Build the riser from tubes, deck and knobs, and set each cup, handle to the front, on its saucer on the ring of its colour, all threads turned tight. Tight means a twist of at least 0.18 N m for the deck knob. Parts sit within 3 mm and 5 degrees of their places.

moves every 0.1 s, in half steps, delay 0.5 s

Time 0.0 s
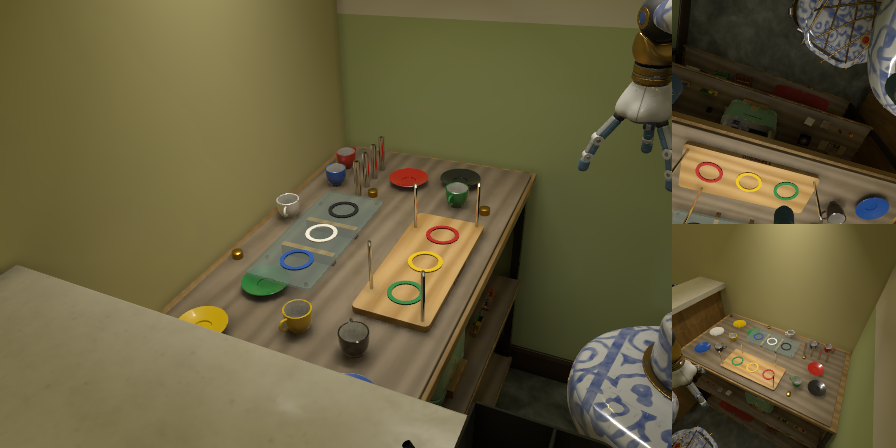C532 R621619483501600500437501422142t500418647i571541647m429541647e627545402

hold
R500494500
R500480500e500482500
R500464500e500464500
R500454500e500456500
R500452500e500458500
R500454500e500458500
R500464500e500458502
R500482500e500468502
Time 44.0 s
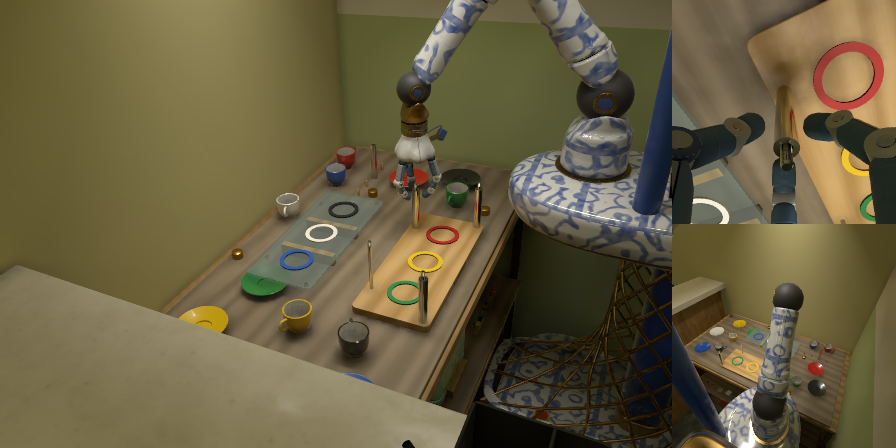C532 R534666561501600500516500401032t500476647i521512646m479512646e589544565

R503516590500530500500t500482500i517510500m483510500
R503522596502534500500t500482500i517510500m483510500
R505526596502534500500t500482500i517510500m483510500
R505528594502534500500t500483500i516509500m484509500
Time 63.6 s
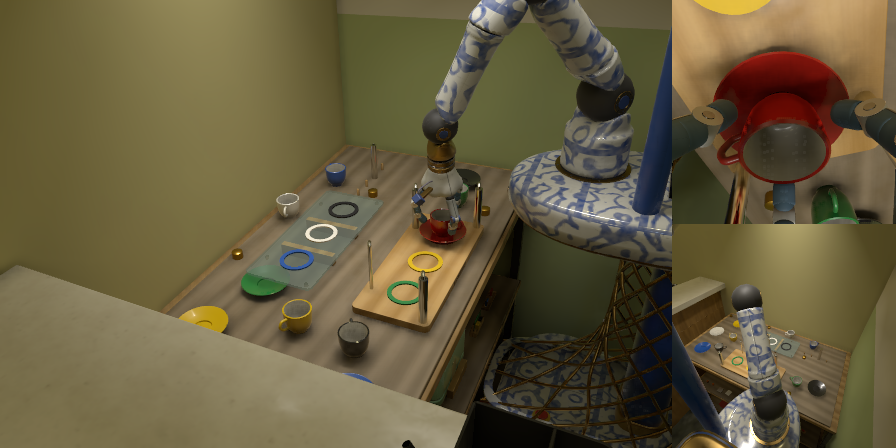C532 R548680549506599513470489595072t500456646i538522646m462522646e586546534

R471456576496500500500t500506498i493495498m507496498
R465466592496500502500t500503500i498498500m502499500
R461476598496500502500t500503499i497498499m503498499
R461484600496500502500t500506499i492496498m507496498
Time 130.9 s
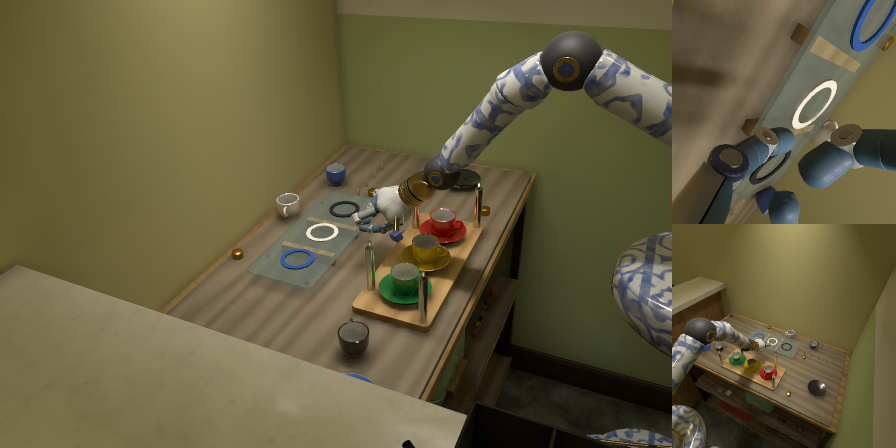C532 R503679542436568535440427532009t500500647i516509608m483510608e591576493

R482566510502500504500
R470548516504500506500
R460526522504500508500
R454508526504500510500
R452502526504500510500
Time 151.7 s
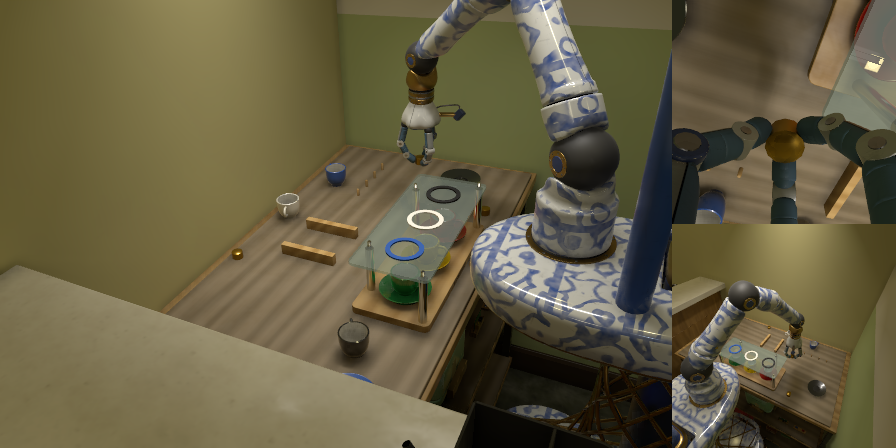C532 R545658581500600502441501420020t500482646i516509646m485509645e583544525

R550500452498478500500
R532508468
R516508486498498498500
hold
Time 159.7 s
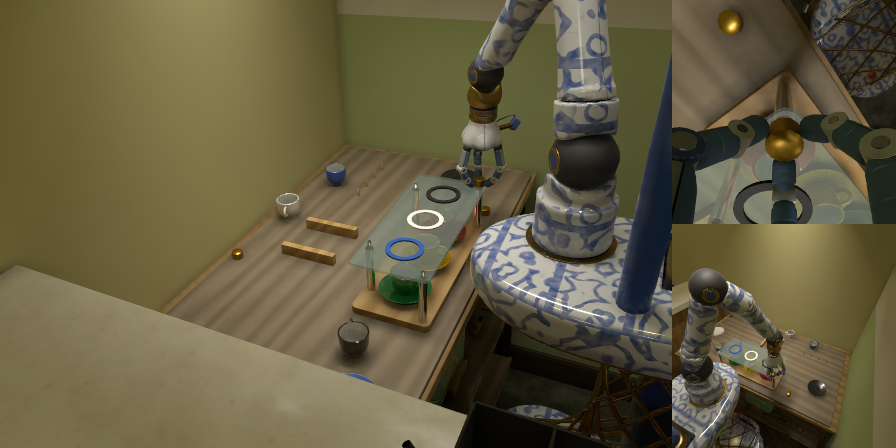C532 R572662556501600500493500400024t500480646i517510646m483510646e593535511

R500498500500614500500
R500498500500618500500m515491491
R500498500500618500500
R500498500500618500500m514491492
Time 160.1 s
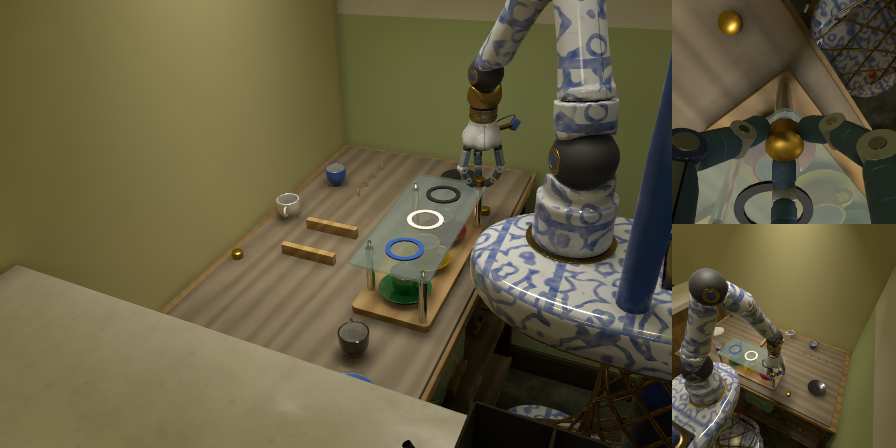C532 R572662556501600500478500402021t500481646i517509646m484510646e592535511

R500498500500618500500
R498498500500618500500
R500498500500618500500
R500498500500618500500
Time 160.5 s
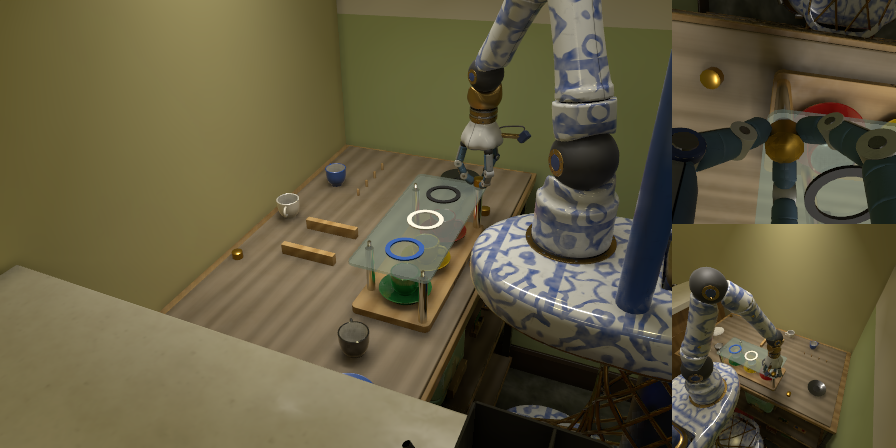C532 R572662556501600500411501454020t500481645i516509645m485509645e589535510

R498498500500620500500
R500498500500618500500
R500498500500618500500
R500498500502618500500e494500494
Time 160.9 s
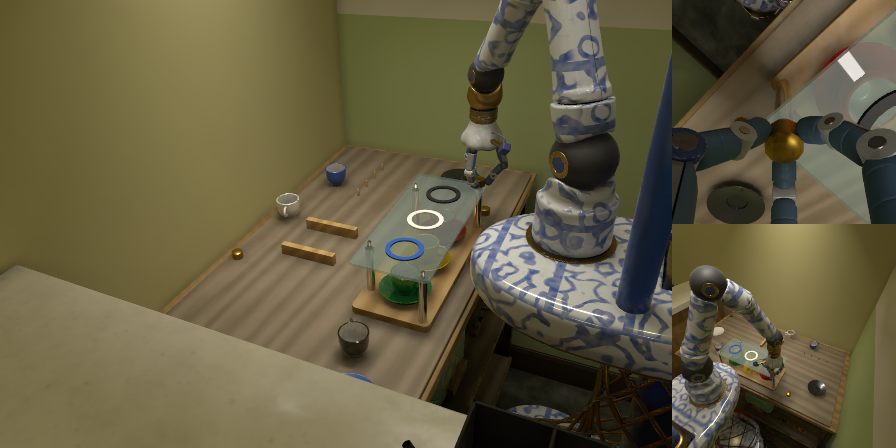C532 R572662556501600500408500540020t500481645i516509645m485509645e586535509

R500498500502618500500
R500498500500618500500
R500498500500618500500
R500498500500618500500
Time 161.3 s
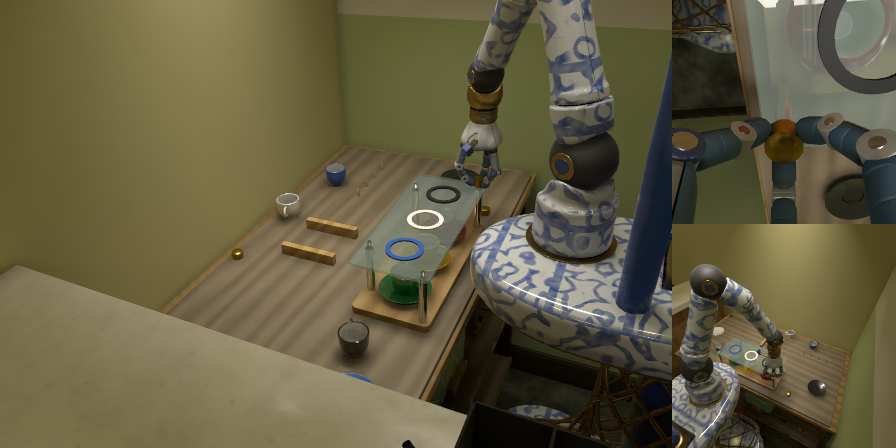C532 R572662556500600500474500597020t500481645i516508645m485509645e583536508

R500498500500618500500
R500498502500618500500
R500498500502618500500
R500498500502618498500
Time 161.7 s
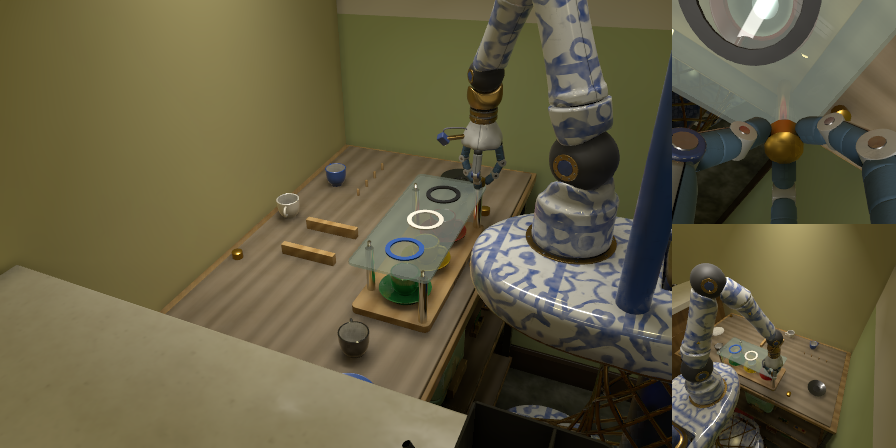C532 R572662556500600500559500581020t500481645i516508645m485509645e581536507

R500498500500618498500
R500498502500618500500t500509496i487494493m511493494
R500498500500618500500t500503499i495498498m504497498
R500498500500610500500t500499500i501500500m499500500
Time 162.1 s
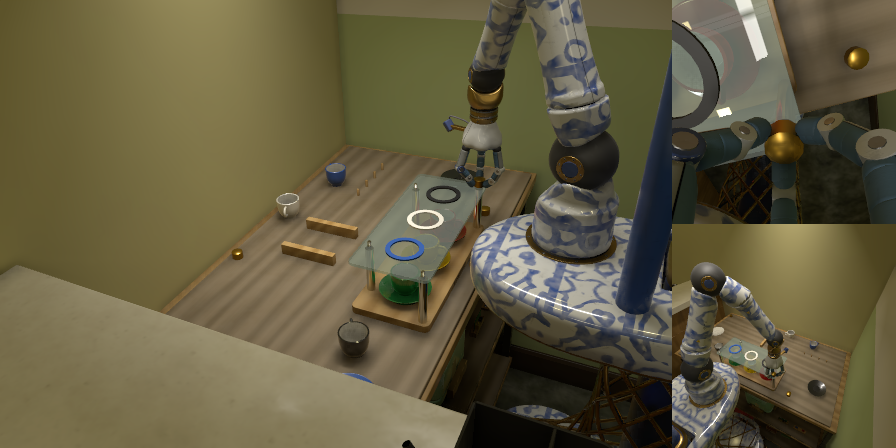C532 R571662556500600500600500505020t500481645i516509645m484509645e577536505

R500498500500568500500t500498500i501500500
R500498500500524498500t500498500i501501500m499501500
Rt500498500i501501500m499501500
R500500500500500500500
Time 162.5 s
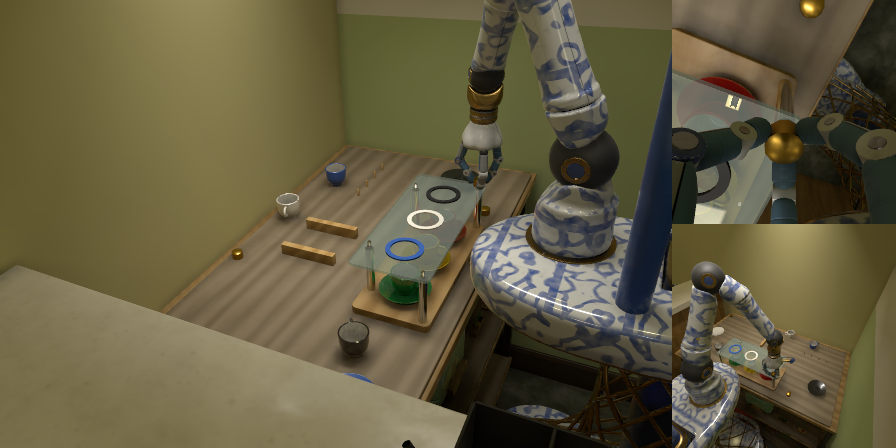C532 R571662556500600500567500426021t500481645i516509645m484509645e572537504

Ri501501499
Rm499500500
R500500500500490500500t500498500i502502500m497501500
R500500500500450500500t500497500i503502501m496502500
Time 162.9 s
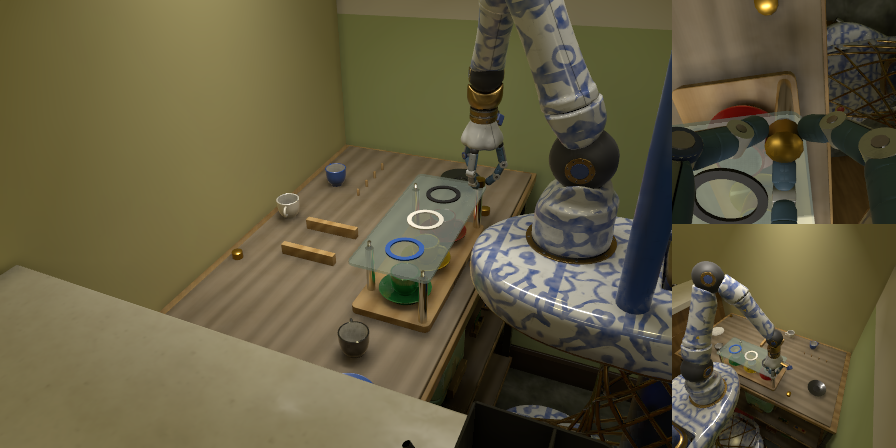C532 R571662556501600500541500409026t500479646i518510646m482511646e569538503

R500498500500406500500t500496500i504502501
R500498500500386500500t500497501i503502501m497502501
R500500500500382500500
R500500500500382500500t500499501
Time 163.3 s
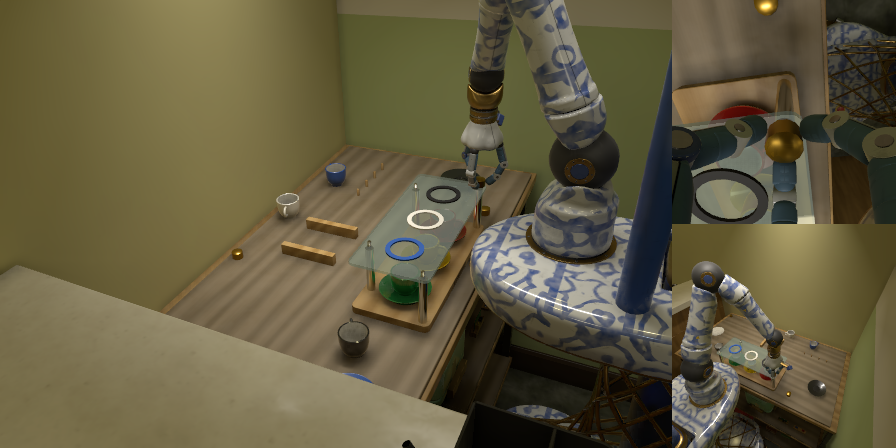C532 R571662556500600500544500410028t500478646i519511645m481511646e570538503

R500500500500382500500
R500498500500382500500
R500498500498382500500
R500500500498382500500
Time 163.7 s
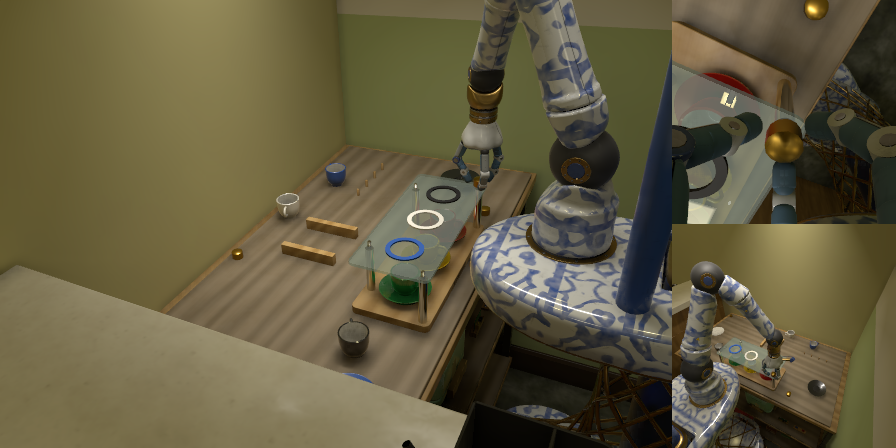C532 R571662556500600500594500467036t500474646i523513646m477513646e575537505

R500500500500382502500
R500500500500382502500
R500500500500382500500
R500500500500382500500
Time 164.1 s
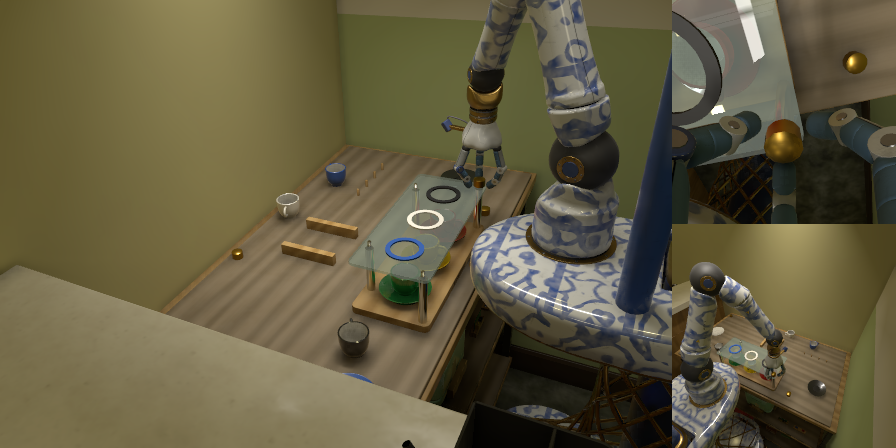C532 R571662556501600500585499553037t500473647i523513646m477513647e579536506

R500498500500380500500
R500498500500382500500
R500500500500382500500
R500500500500382500500
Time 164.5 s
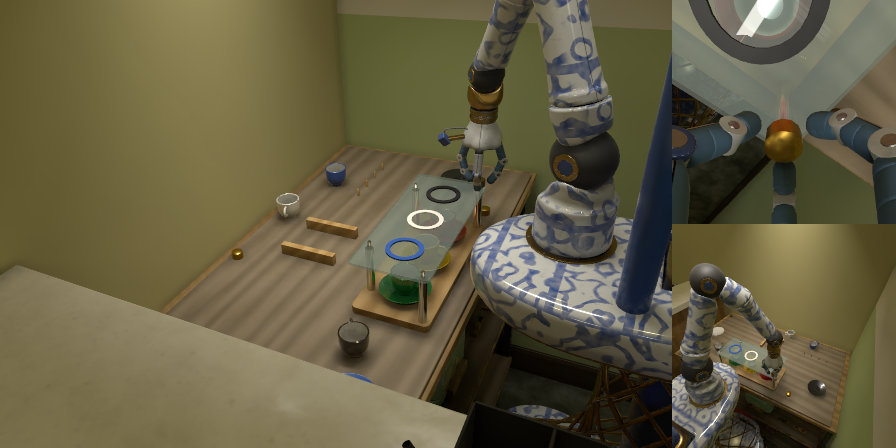C532 R571662556500600500512500599037t500473647i523513646m477514647e582536507

R500500500500382500500
R500500500500382500500
R500500500500380500500
R500500500500382500500
